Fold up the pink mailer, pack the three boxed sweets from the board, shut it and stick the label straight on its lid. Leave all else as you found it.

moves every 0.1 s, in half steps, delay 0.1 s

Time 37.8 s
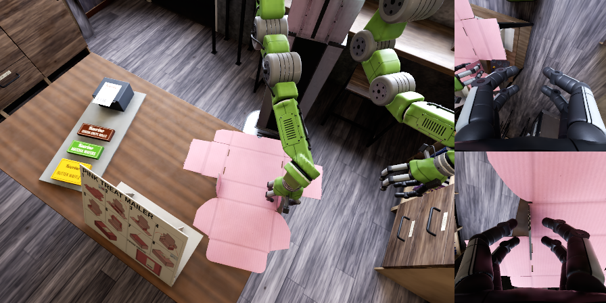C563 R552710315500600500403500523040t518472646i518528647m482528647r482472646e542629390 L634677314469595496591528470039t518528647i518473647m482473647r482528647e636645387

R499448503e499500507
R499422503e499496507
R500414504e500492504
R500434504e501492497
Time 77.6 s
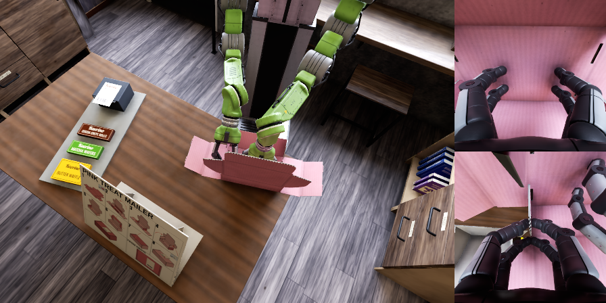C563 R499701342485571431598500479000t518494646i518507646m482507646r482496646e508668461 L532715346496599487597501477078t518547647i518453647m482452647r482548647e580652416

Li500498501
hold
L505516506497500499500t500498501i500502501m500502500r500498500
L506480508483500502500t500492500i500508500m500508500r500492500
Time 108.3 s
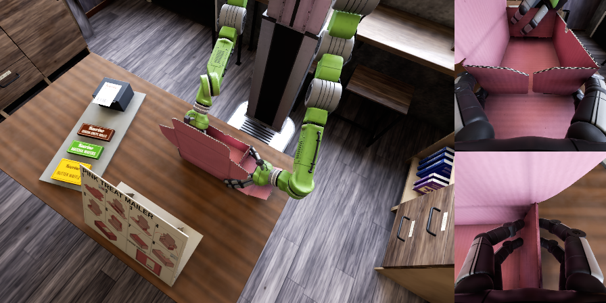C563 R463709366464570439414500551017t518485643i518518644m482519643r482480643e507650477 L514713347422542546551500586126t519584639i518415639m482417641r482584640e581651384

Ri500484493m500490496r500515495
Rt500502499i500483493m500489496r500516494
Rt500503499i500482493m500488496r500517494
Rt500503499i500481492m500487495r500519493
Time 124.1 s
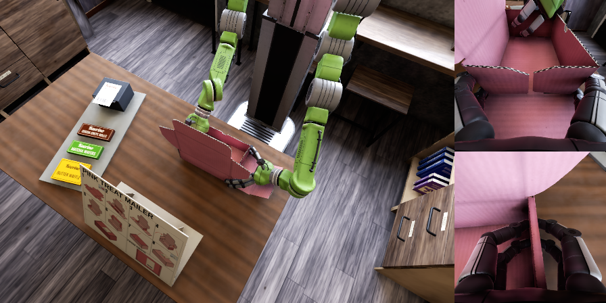C563 R462712365458567438416498555003t518494641i518513644m482514643r482495640e507655476 L514713347421542545550500587126t519585639i518415638m482417641r482584640e581652385

Rt500505497i500477488m500482491r500510494
R498546510t501503499i500479490m500484493r500507496 L496506504
Rt501501499i500481491m500486494r500505497 Lr500476508
Rt500501500i500483492m500487495r500504498
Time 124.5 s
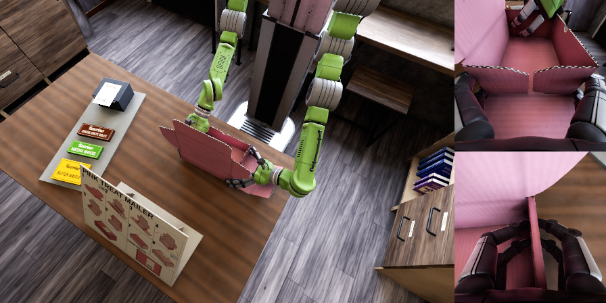C563 R463712365459567437416500554004t518493641i518514644m482516643r482495640e507655476 L515713348421542545549500587126t519585639i518415638m482417641r482584640e581652385

Rt500499500i500484493m500488496r500503499
Rm500489496r500502499
Rt500499500i500485494m500490496r500501499
R496552511
R496556511
Rm500490497r500501500
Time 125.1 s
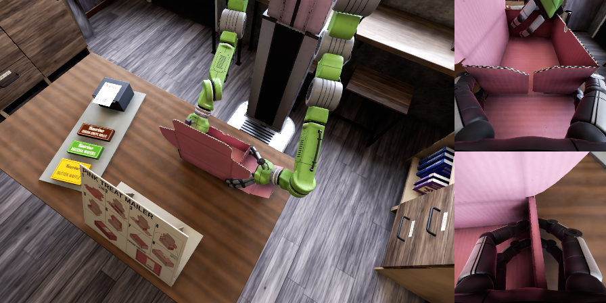C563 R463712364460566437416500554007t518492641i518514644m482516643r482494641e507655476 L515713348421542545549500587126t519585639i518415638m482417641r482584640e581652385

Rt500499501i500485495m500490497
R495556512
hold
Ri500485494
hold
R496504497500500500500m500490497 L496504497500500500500
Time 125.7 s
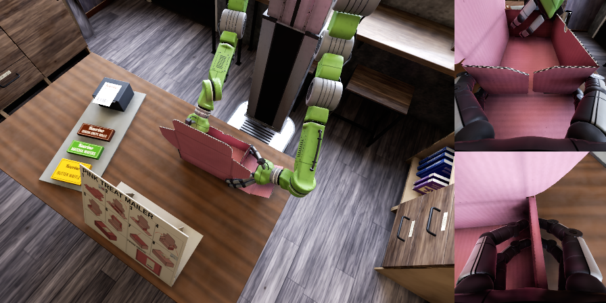C563 R463712364460566437416500554008t518491642i518515645m482517644r482494641e507655476 L515713348421542544549500587126t519585639i518415638m482417641r482584640e581652385

Li500511506
Ri500487495 Lr500474509
Rt500501499i500489495m500493497 L497502504m500525508
Ri500489496
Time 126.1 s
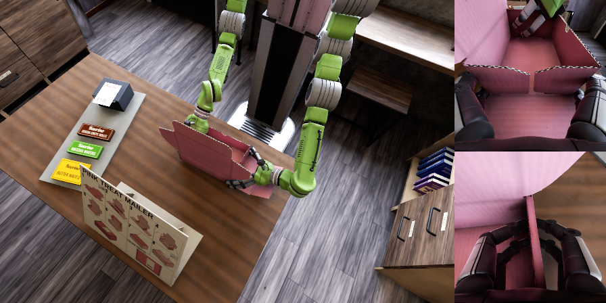C563 R462713364459568440417499555006t518490643i518512644m482515643r482493642e507654475 L514713347420542543548501588126t519586638i518416639m482419641r482585639e582652386

Re500492504 Le493484486
R500522504489492501500t500501500 L497506508501508497500
R501548511483486502500e502504513 L496508511501514497500e487494478
R500556513485486501500i500487494 L495508512501514497500m500525508
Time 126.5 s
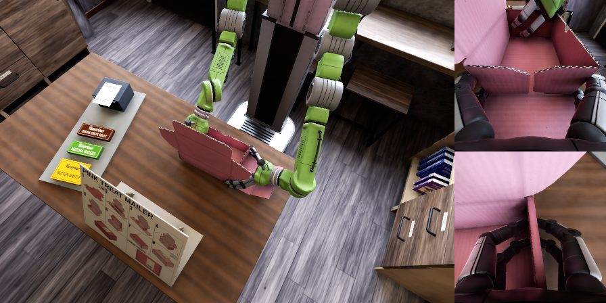C563 R462712363459566437416500554007t518491642i518514645m482516643r482493641e507653475 L514713347421542544549500587126t518586639i518415639m482418641r482584640e581650385

Lr500474509
R501548511 Lt500493503m500522507r500481506
Ri500486494 Lt500491504m500520507r500488504
hold
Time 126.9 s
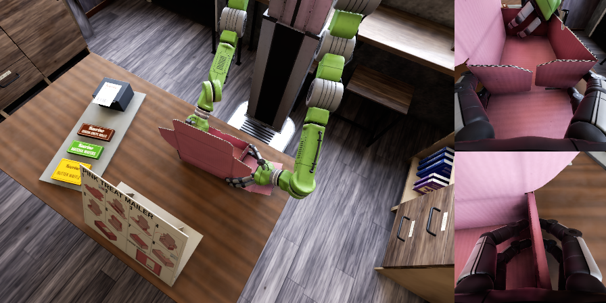C563 R462714364459564435415500553007t518491642i518514645m482517643r482495640e507653476 L515714348423542547552500586126t518588637i518419641m482422643r482576643e581651383

hold
hold
R495504498500500500500 L495502498500500500500
Lt500489505m500519506r500489504
Ri500488495
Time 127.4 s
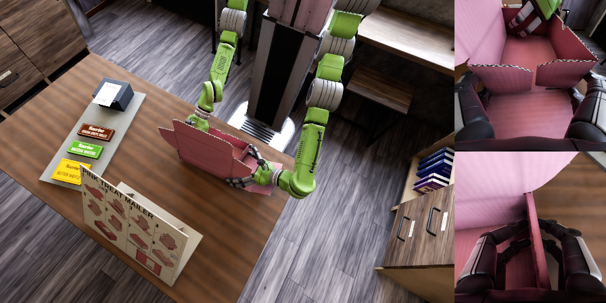C563 R461713364457565437417498555005t518491642i518512644m482515643r482494640e507653475 L515713347422543546551500586126t518589637i518419641m482423643r482577643e581651384

Ri500490496m500493498r500502500
hold
R505514506496494497500e500490504 L498504505t500487506m500517506e495488489
R511536513495488494500i500489495e500498509 L497506508500504500500
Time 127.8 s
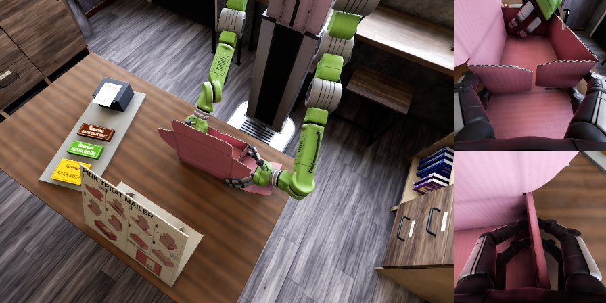C563 R461714364458564436416499554006t518491642i518513644m482516644r482494640e507653475 L514713347422543546551500586126t518588637i518419641m482422643r482577643e581651384

R513548516495486494500i500488495m500491497r500501500
R511548517i500486494 L496508506
R509548518r500499501 Lt500487506m500519506r500491503
hold
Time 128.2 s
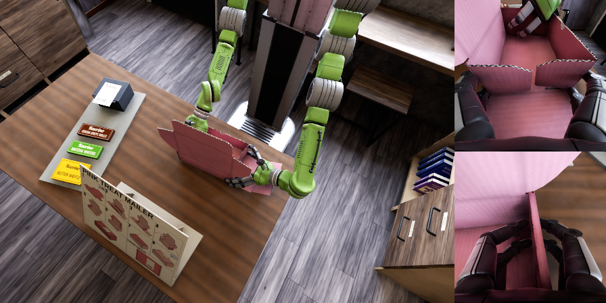C563 R462714363460564434414500552008t518491642i518515645m482518644r482496640e507651475 L515714347422543546551500586126t518587638i518419641m482421643r482576644e580650383

hold
hold
R497502499500500500500 L497502499500500500500
hold
hold
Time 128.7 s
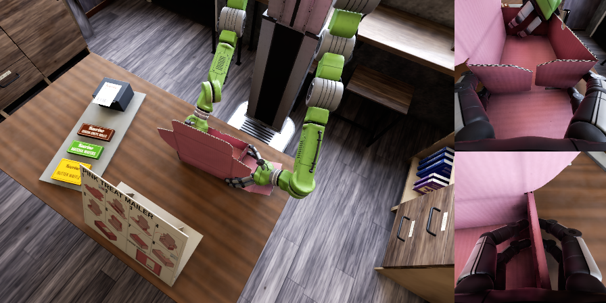C563 R461713363458565437416498554006t518491642i518513644m482516644r482494640e507651474 L515713347422543546551499586126t518588637i518419641m482422643r482577643e581650383

Ri500488495m500492497
Rr500501500 Lm500517505r500492503
R501498502500500500500 Lt500485507
hold
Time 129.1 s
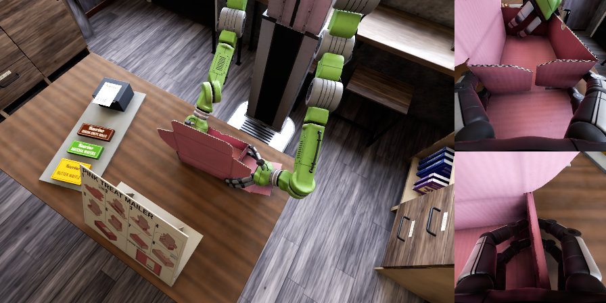C563 R461714363458564436416498554006t518491642i518513644m482515644r482494641e507652475 L515713347422543546551500586126t518588637i518419641m482422643r482577643e581650384

Ri500489495m500493497
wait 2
Ri500490496m500494498
Ri500496498m500497499r500501500
Rt500499500i500501500m500501500r500499500 Lt500484507r500493502
hold
